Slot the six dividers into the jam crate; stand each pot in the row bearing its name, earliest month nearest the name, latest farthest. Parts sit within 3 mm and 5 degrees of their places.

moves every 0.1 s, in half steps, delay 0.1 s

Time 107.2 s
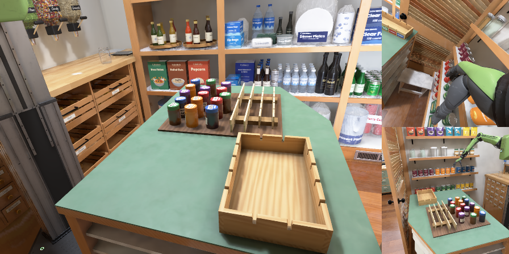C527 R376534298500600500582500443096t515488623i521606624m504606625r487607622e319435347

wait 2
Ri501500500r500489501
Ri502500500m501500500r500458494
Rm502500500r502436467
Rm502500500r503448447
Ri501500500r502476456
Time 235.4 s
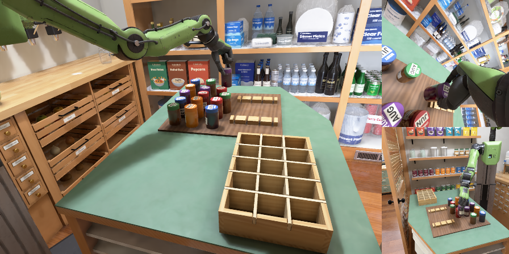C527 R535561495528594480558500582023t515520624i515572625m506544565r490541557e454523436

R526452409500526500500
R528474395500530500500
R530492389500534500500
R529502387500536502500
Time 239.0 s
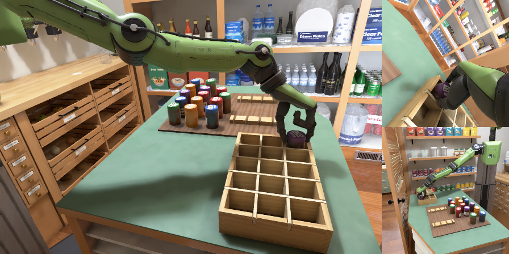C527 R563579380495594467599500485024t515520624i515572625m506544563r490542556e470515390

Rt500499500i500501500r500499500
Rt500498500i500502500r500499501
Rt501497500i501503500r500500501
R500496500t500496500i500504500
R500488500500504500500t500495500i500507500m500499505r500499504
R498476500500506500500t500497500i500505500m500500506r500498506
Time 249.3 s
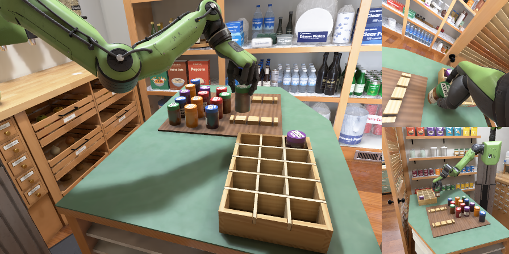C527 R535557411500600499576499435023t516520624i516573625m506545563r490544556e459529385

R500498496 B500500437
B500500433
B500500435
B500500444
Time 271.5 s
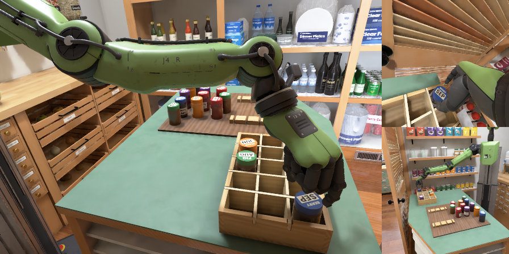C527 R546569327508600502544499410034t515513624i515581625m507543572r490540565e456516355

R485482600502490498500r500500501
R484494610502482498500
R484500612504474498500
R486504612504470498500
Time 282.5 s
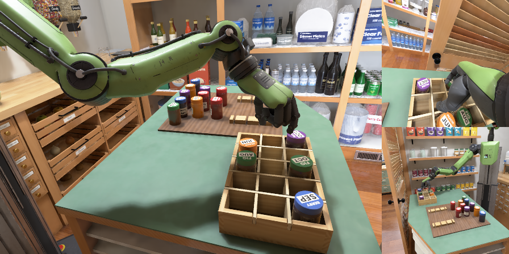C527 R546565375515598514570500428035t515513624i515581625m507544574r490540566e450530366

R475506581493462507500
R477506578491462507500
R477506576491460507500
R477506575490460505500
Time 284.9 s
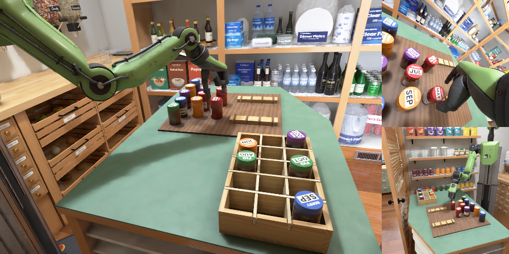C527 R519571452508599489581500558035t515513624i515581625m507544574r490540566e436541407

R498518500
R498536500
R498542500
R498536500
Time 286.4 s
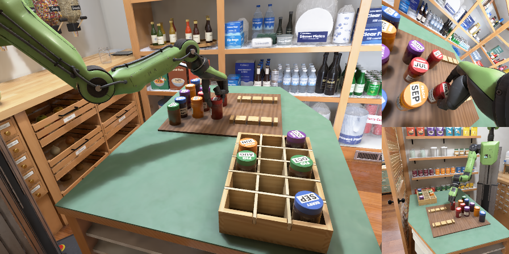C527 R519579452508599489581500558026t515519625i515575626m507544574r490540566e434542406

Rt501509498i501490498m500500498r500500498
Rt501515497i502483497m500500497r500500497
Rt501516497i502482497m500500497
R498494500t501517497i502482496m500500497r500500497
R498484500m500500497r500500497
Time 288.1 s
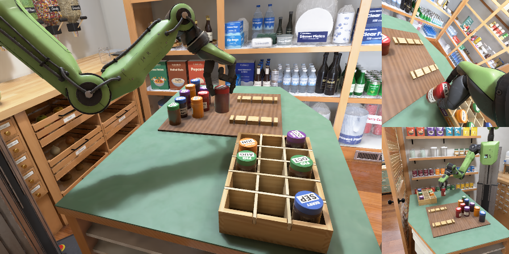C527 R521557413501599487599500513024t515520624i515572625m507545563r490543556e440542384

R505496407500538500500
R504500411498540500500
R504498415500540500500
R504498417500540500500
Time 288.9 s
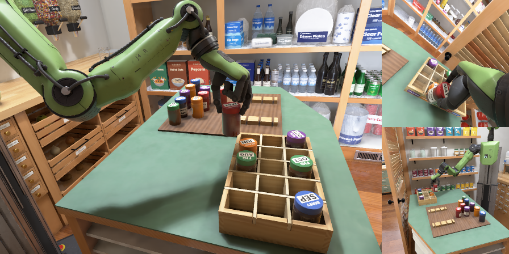C527 R522557379494599488590500457024t515520624i515572625m507545563r490543556e442536362

R504496431500540500500
R502496432500540500500
R502498434498538500500
R502498434498538500500
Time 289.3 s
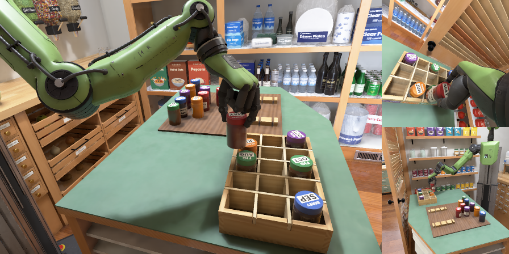C527 R523557365491599490574500433024t515520624i515572625m507545563r490543556e444531356

R502498436498538500500
R502498438500538500500
R501498446500532500500t500517496
R498498460500524500500
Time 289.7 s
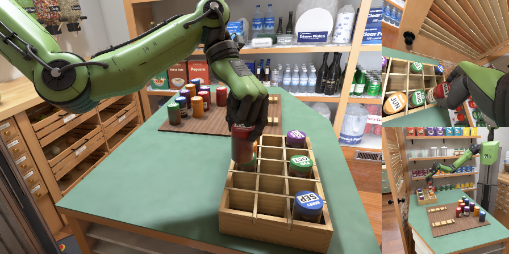C527 R523557352488599493554500416024t515520624i515572625m507545563r490543556e447527353

R498498476500514500500
hold
hold
hold
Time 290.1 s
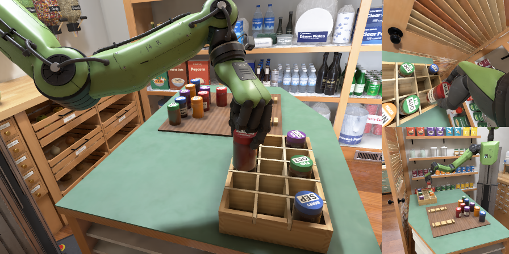C527 R523557347487599494546500411024t514520624i515572625m507545563r490543556e448525352

R498498500500500498500
R498500500
R500516500500498500500
R500536500500494500500
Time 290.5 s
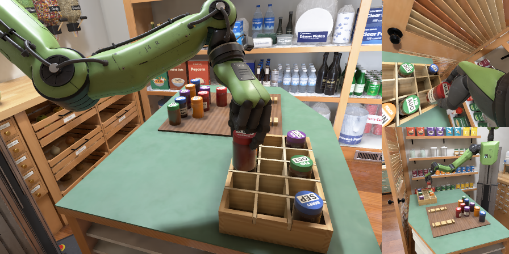C527 R523557347488599493546500411024t514520624i515572625m507545563r490543556e447525352

R498560500498488498500
R498574500498482498500
R498574500500480498500
R500564502500480498500
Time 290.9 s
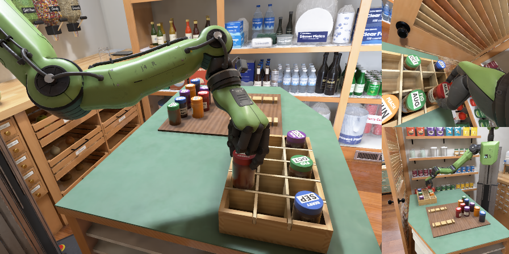C527 R523570347489599492554499416024t514520624i515572625m507545563r490543556e444529351

R500546502500486500500
R500530502500490500500
hold
hold
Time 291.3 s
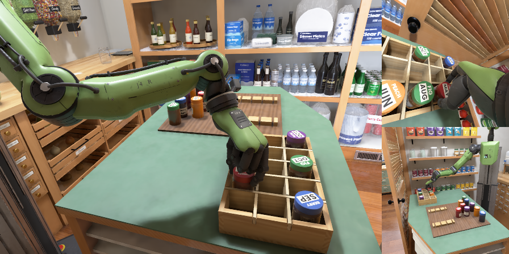C527 R523580347490599491562499422024t514520624i515572625m507545563r490543556e440532351

R498500500
hold
Rt501513498i502487498
Rt500504499i500496499
Rt500499500i500501500
R500500502t500498500i500502500
Rt500497500i500503500
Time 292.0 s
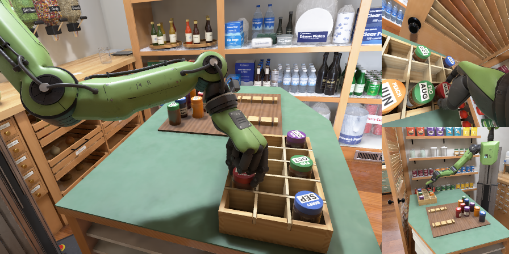C527 R523580347490599491562499422026t514519624i515574625m507545563r490543556e440532351

Rt500496500i500504500
R500496500t500495500i500506500m500499505r500498504
R500484500500504500500t501496500i500504500m500499506r500497506
R500470502500510500500m500500506r500498508
R499454510500510500500m500500506
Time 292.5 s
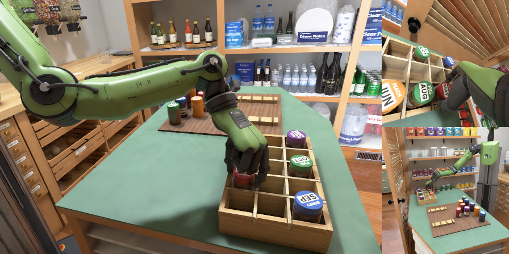C527 R523578347490599491562499421033t514514624i515580625m507544566r490541559e440532351

R496444522500506500500m500500506r500500504
R490454545502494498500
R484472564502480498500r500500502
R481490578504468498500
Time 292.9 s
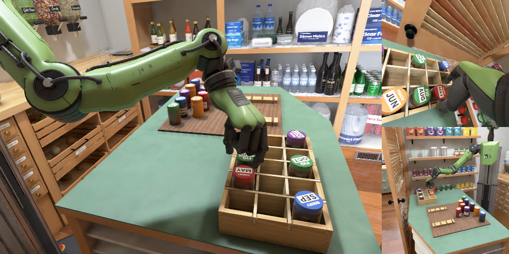C527 R523569352491599492559499419034t515513624i515581625m507544573r490540565e442531352

R482500584504464496500
R482504588506462495500
R482504590508462495500
R481504592508462495500
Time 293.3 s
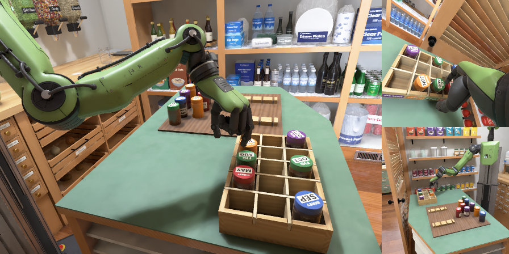C527 R519568368496600493577499436035t515513624i515581625m507544574r490540566e437536354

R481504596510462495500
R479504600510462497500
R478506607512464497500
R478506609512464497500
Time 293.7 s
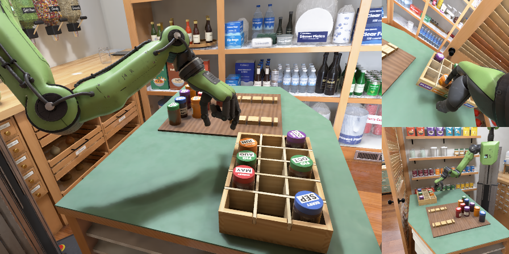C527 R515568388500600498592499460035t515513624i515581625m507544574r490540566e432542361

R478506611512466497500
R479504613514468499500
R477504613512468499500
R476504611512470499500
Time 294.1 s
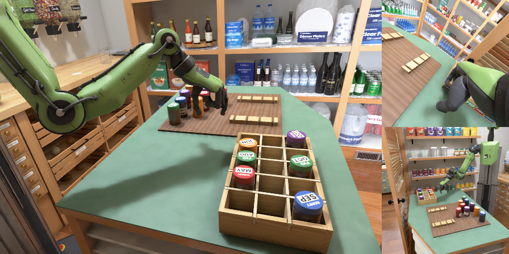C527 R511569411502600507599500483035t515513624i515581625m507544574r490540566e428548373

R478504611512472499500
R479504613512472501500
R478504611510472501500
R478504609508472501500
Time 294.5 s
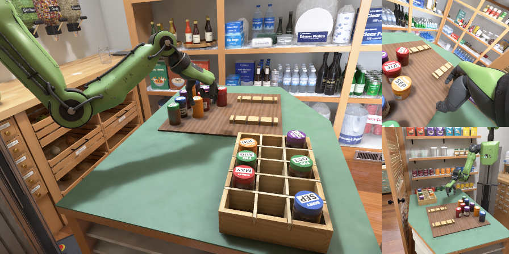C527 R506570433499599515600500505035t515513624i515581625m507544574r490540566e424551388

R480504602508474501500
R483504580506480501500
R487502555504486500500
R493500529
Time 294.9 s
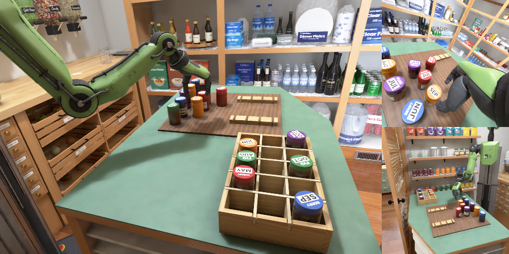C527 R503571454495598520597500523035t515513624i515581625m507544574r490540566e422550403

hold
R500500500500500500500
R500500500
R500504500
R498518500
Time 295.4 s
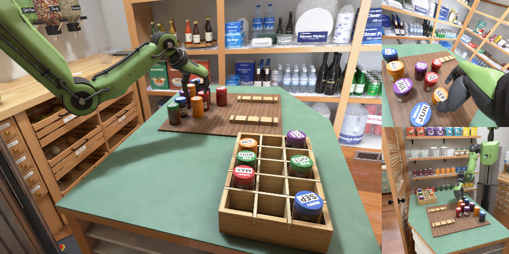C527 R502571457495598520597500526035t515513624i515581625m507544574r490540566e422549405

R496536500
R498542498
R500536500
R500522500
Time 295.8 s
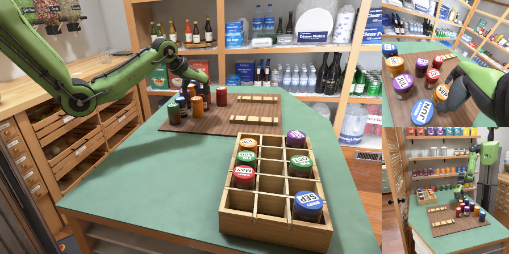C527 R501577457495598520597500526035t515513624i515581625m507544574r490540566e420550404

hold
hold
hold
Rt500505500i500495500
hold
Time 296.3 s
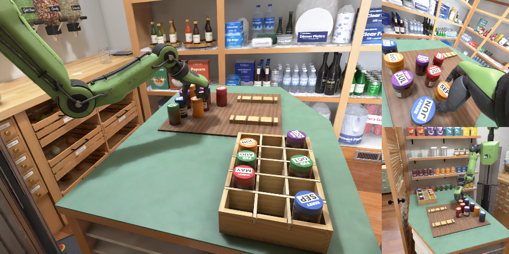C527 R501579457495598520597500526035t515513624i515580625m507544574r490540566e419550404

Rt500505500i500495500
Rt500504500i500495500
Rt500503500i500498500
Rt500503500i500501500
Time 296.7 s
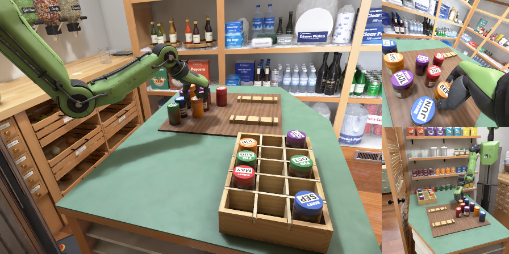C527 R501579457495598520597500526026t515518624i515575625m507544574r490540566e419550404

Rt500499500i500499500
Rt500506499i501492499m500500499r500500499
Rt501512498i502485497m500500497r500500497
Rt501517497i502481496
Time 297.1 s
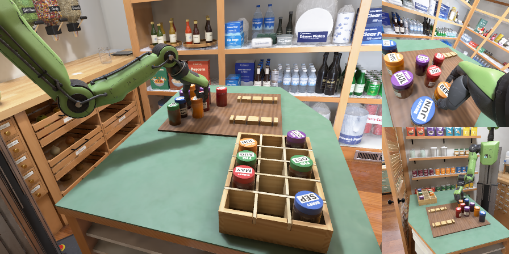C527 R501579457495598520597500526025t515519624i515574625m507544574r490540566e419550404

R500494500i502483496m500500497r500500497
R500486498t501517497m500500497r500500497
R504468496500502500500m500500497
R507450489500504500500m500500497r500500497
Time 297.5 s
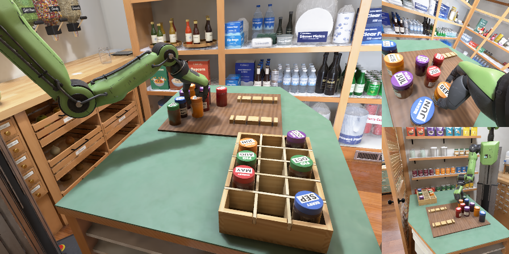C527 R501578457495598520597500526023t515520624i515573625m507544570r490540562e419550404

R516434474500510500500m500500497r500501497
R526432455500518500500
R538436436500526500500m500500497r500501497
R549448421500534500500
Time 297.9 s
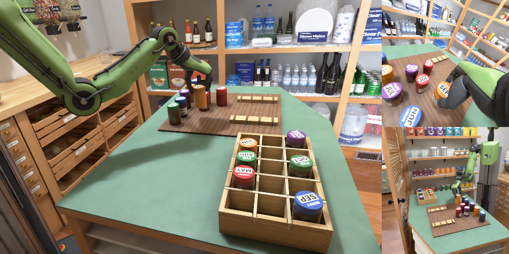C527 R506565450497598521599500516023t515520624i515573625m507544566r490541558e424549402

R556460410500538500500
R557470406500540500500m500501498r500501499
R557480404500540500500
R559486404500540500500
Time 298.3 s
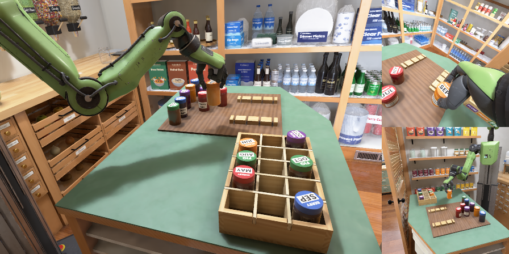C527 R517558432502598521599500489023t515520624i515573625m507545564r490542556e434545392

R559492402498538500500
R561496400498538500500
R561498400500538498500
R561498400500536498500
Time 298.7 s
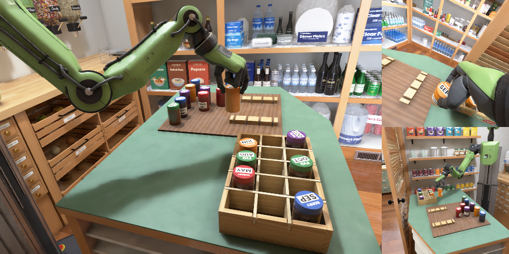C527 R530557412508598519592500462024t515520624i515573625m507545563r490542556e442540381

R559496400500534498500
R559498400500532500500
R559498400500530500500
R559498400500528500500
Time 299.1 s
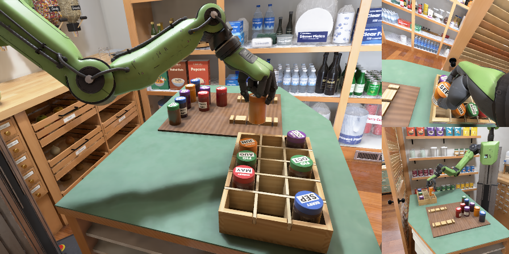C527 R543557392512598517580500440024t515520624i515573625m507545563r490542556e449533373

R559498402500524498500
R555498406498518498500
R547496419498512498500
R533496443500508500500
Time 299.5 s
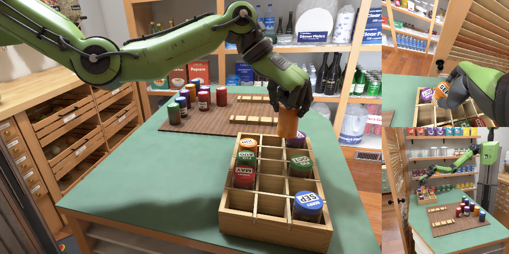C527 R555557372515598515570500429024t515520624i515573625m507545563r490542556e456523369

R517498468t503517496r500501500
R505498487
hold
hold
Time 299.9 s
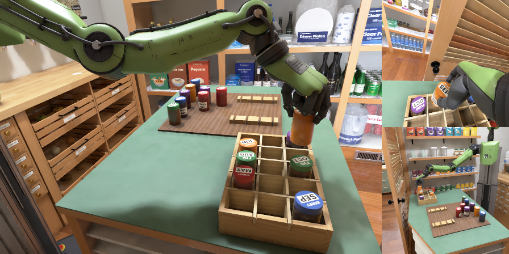C527 R559557366515598514568500427024t516520624i515573625m507545563r490543556e460517369

R498498500500500498500
R498498500
hold
Rt500517496
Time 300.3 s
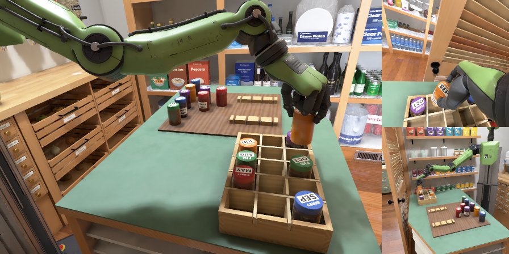C527 R558557366516598514568499427024t517520624i515573625m507545563r490543556e460518368

hold
R498502500
R498518500500498500500
R498538500500496502500
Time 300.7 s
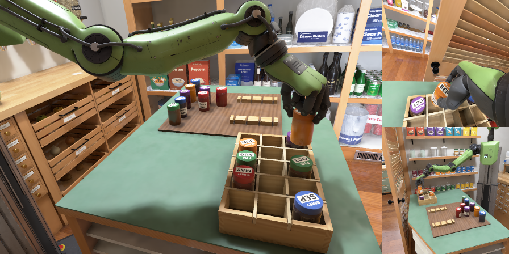C527 R558557366516598514568499427023t516520624i515573625m507545563r490543556e460518368

R498564502500492502500
R500578502500490500500
R498578500500490500500
R498560500500492500500
